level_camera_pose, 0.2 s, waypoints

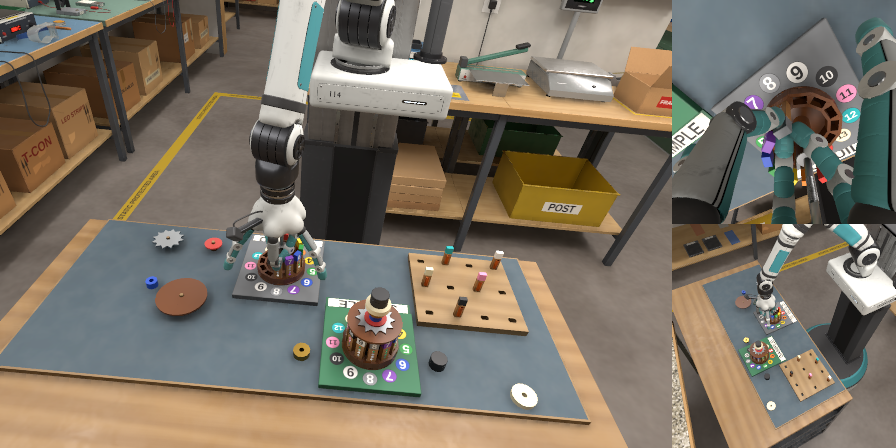R -67 554 603, 0 100 0, 7 0 100, 10, tips 0 -13 147, 90 -29 145, 7 11 147, -8 11 147, -89 -29 145. Base. Camera 639, 5 60 80, 100 -8 0
R483638401500600500507500600010t500500500i500500500m500500500r500500500l500500500 B500500500

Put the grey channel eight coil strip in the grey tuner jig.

R483638401500600500507500600021t500493499i508497496m505506499r496505499l492497496
